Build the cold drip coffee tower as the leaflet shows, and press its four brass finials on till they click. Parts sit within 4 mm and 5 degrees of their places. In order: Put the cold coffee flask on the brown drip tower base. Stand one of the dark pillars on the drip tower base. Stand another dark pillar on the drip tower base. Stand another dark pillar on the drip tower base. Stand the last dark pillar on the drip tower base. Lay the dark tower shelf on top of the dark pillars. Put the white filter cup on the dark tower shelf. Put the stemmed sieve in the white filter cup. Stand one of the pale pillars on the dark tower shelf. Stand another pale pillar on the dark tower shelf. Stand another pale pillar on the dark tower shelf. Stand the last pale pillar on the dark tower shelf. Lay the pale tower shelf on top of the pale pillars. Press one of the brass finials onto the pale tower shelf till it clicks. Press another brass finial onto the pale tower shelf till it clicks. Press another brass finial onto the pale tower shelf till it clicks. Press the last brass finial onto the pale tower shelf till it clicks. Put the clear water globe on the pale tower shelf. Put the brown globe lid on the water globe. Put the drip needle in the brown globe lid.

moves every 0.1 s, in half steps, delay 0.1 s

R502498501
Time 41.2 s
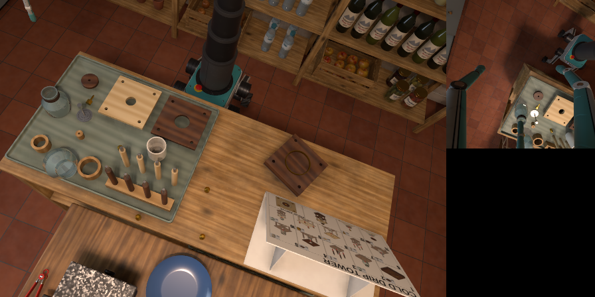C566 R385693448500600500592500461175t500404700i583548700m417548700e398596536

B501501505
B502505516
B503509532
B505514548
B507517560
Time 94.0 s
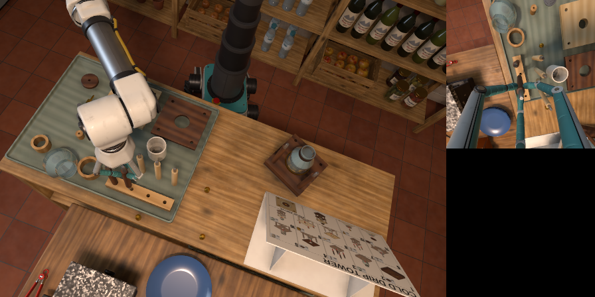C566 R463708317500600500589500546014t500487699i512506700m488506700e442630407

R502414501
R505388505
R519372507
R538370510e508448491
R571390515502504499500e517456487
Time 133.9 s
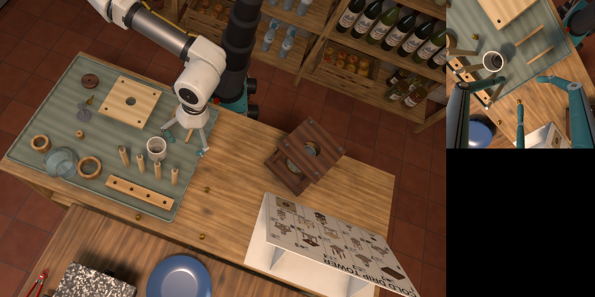C566 R499720348500600500599500511079t500454699i540523699m460523699e435633414

R374528505500496500500
R401532503e461500544
R432538503e477502527
R465530502
hold
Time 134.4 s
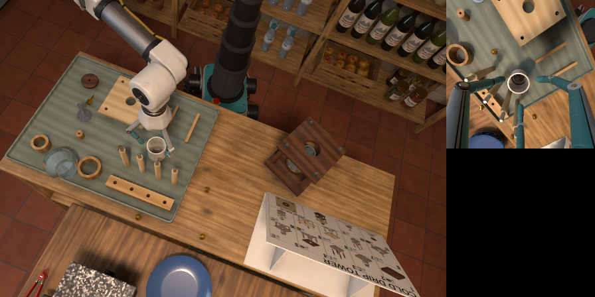C566 R480727349501600500599499513079t500454699i540523699m460523699e428633422

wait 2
R501498504
hold
R502506501
R504522501500498500500
R506536500
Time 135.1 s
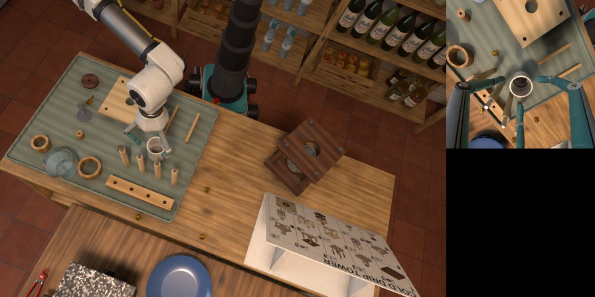C566 R479729349500600500599500513079t500454699i540523699m460523699e428634422

R506546500
R504540501
R502526501
hold
R503502503
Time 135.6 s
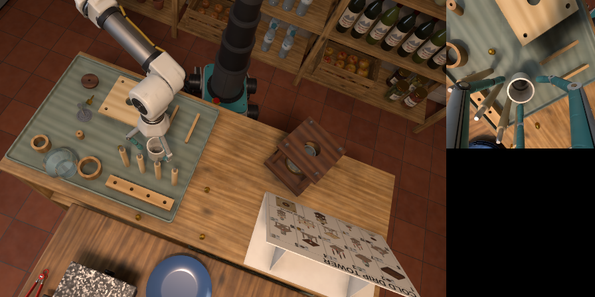C566 R480736349501600500599499514079t500454699i540523699m460523699e429637421

hold
hold
hold
hold
Rt500514500i487492500m513493500
hold
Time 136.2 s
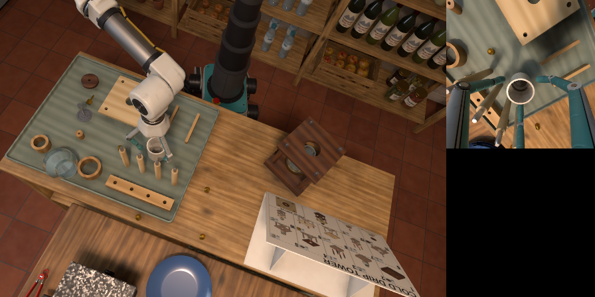C566 R480737349501600500599499514079t500454699i540523699m460523699e429637421

Rt500511500i490494500
Rt500505500i496498500m504497500
Rt500507500i494497500m507496500
Rt500510499i491495499m509494499
Rt500511499i489493499m512492498
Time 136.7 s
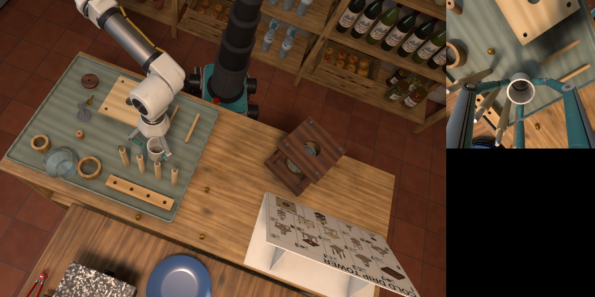C566 R480736349501600500599499514055t500467700i530518700m470518700e429637421

Rt500512498i487491497m514490497
Rt500513497i485490496m515489496
Rt500514496i485489496m515489496
hold
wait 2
R501482502
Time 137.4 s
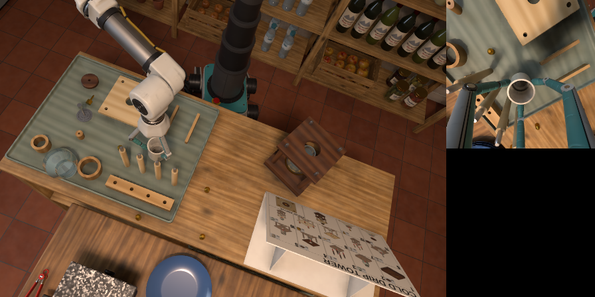C566 R480736349501600500599499514054t500468700i529517700m471517700e429637421

R501464502
R501444502
R502436501
R502448501
hold
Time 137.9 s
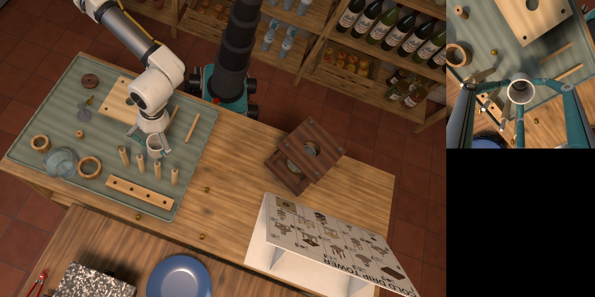C566 R479729349501600500599499514054t500468700i529517700m471517700e428635422

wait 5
R502496501
hold
hold
R509474502
R519452501
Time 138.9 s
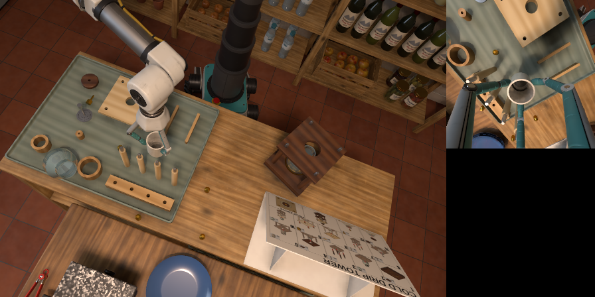C566 R480727349501600500599499514054t500468700i529517700m471517700e428633422

R544432502
R573424502500502500500e522474469
R604428501
R625436502
R638444502500502500500
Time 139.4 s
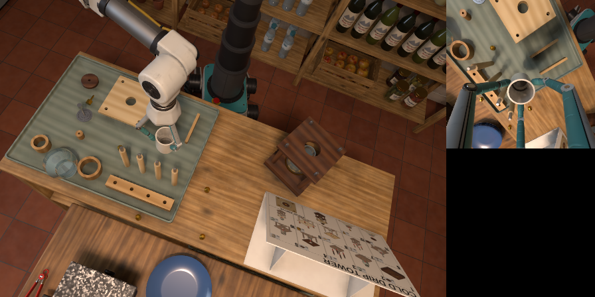C566 R491714348501600500599499513054t500468700i529517700m471517700e432629416

R642448503
R644448501e575488435
R644448501499502498500e581486435
R642450501e584484439
R642450503501504498500e589484441
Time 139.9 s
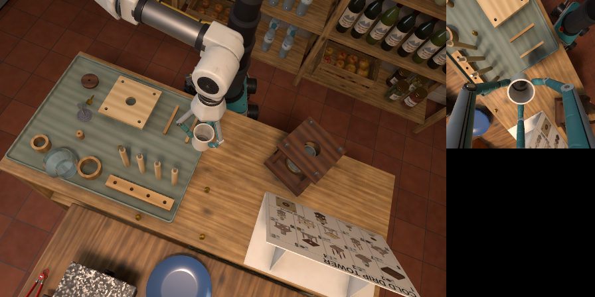C566 R519705348501600500599499512054t500468700i529517700m471517700e448627403

R642450503
R644450503
R644450503499502498500
R642450503
R642448503
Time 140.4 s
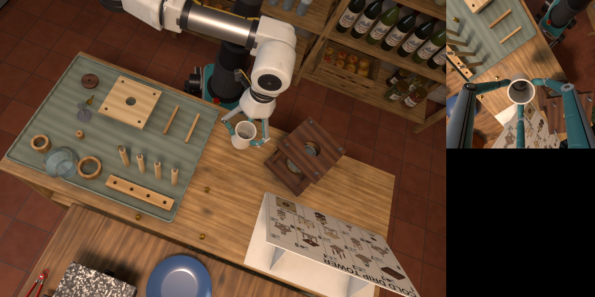C566 R547695347502600500599498510054t500468700i529517700m471517700e468624392

R642448503499502498500e617474467
R642450503e623470471
R644450503
R644452503498502499500
R642460503498504499500
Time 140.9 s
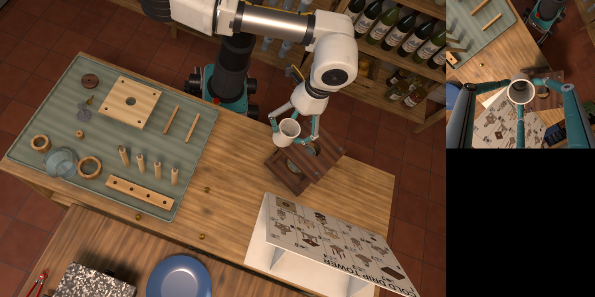C566 R575686347503600500600497509054t500468700i529517700m471517700e493618386

R628492503
R609528502
R575556501
R542562502e543530504
R518546503e517518501
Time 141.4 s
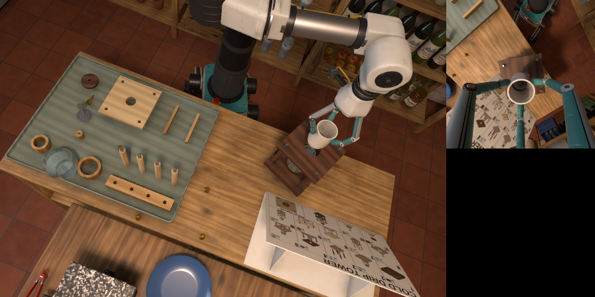C566 R597688347502600500600498507054t500468700i529517700m471517700e513621386

R507524504499500498500e506510500
hold
hold
hold
hold
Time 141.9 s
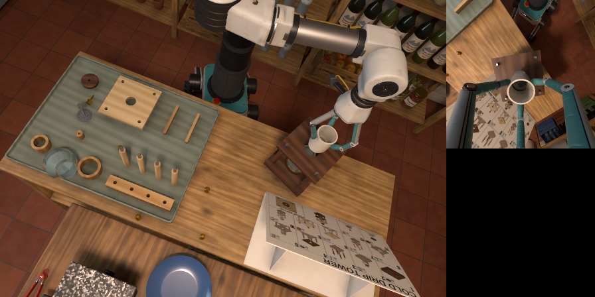C566 R599693347503600500600497507054t500468700i529517700m471517700e513622386

R501504502
R499512502
R499518502
R501522504
R501524504
R503528503
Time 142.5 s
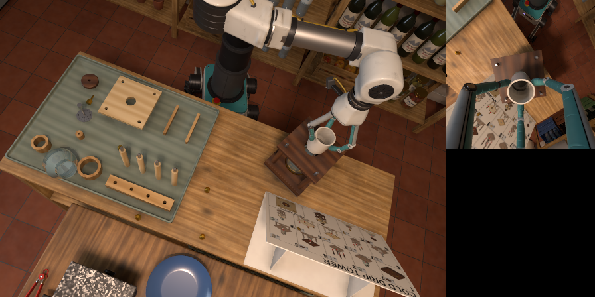C566 R598697347503600500600497507054t500468700i529517700m471517700e513624386

R502528501
R502528501
R501524504
R501520504
hold
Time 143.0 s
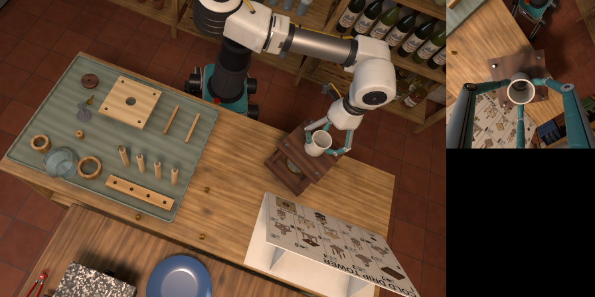C566 R599702347503600500600497507054t500468700i529517700m471517700e513627386

hold
R502500501
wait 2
R502498501501500502500t500501500i498499499m502499499
Rt500501500i499500500m501500500
Rt500500499i501500500m499500500
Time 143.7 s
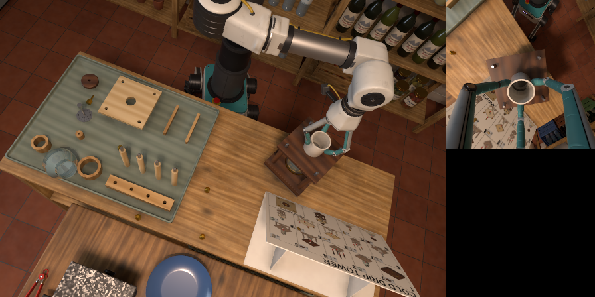C566 R599703347503600500600497507056t500467700i530518700m470518700e513628387

Rt500499500m499500500
Rt500499500i501500500m499500500
Rt500498500i502501500m498501500
Rt500495500i505503500m496502500
Rt500492500i507504499m493504499
Ri505503499
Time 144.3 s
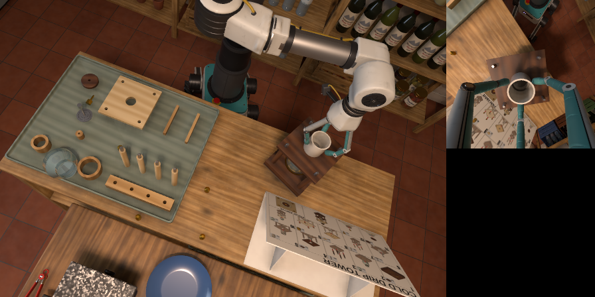C566 R599703347503600500600497507065t500462699i534520700m466520700e514628387

Rm497501499
R501496502
R501484502t500499500
R501470502
R501460502
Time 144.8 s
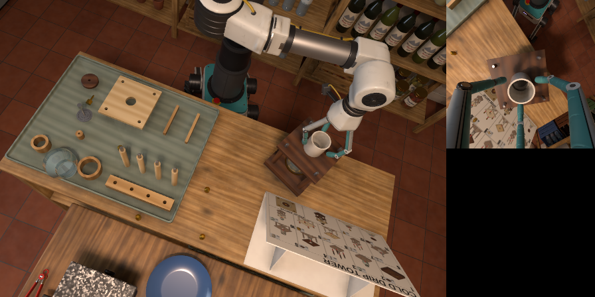C566 R598701347503600500600497507074t500457699i538522700m462522699e513627387

R501456504
R501466504
hold
hold
hold
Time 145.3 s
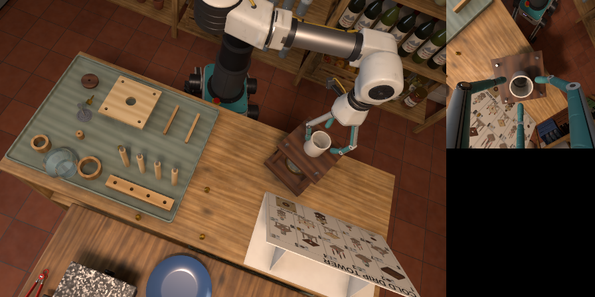C566 R598696347503600500600497507074t500457699i538522700m462522699e513624386

hold
R495478504t500502500i498499500m502499500
R483462507t500508500i493496500m507496500e482478497
R449458512t500512500i490494500m510494500e444474493
R416470520t500512500i490494500m510494500
R384494523t500512500i489494500m510494500
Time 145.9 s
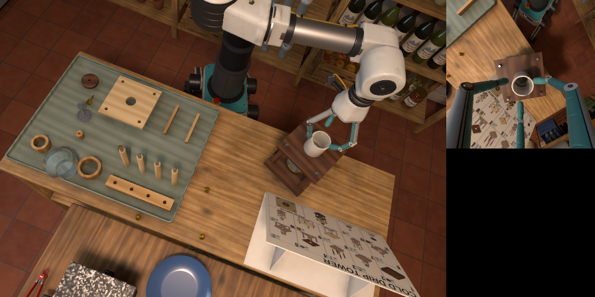C566 R596691347503600500600497507060t500465700i532518700m468518699e510621386

R368510525501498502500t500501500i499499500m501500500
R360524527t500509498i489493497m511494497
R361530529t500503500i498499500m502499500
R361532529t500504501i496498501m503498501e367514530
R361532529t500503499i495497499m504497499
